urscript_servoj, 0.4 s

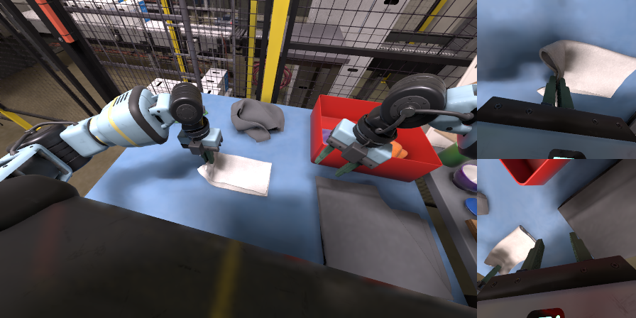R joints 137 42 -114 110 -74 66 -96, 476 -163 137, 0 18 -98, -37 -92 -16, 51. L joints 88 44 -64 114 76 -98 66, 455 187 73, 0 -10 -100, 4 -99 10, 6. Torso joints 405. Base. Head 14 54. Camera 185 18 499, 56 14 -81, 25 -97 0
servoj([2.3860, 0.7326, -1.9933, 1.9230, -1.3002, 1.1576, -1.6837]) # right
rq_move(137) # right
servoj([1.5295, 0.7708, -1.1157, 1.9952, 1.3194, -1.7024, 1.1590]) # left
rq_move(242) # left
set_torso([0.405])
set_base([0.000, 0.000, 0.0000])
set_head([0.2511, 0.9509])

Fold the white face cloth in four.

servoj([1.5697, 0.7025, -1.1298, 1.9889, 1.3151, -1.7639, 1.2207]) # left
rq_move(246) # left
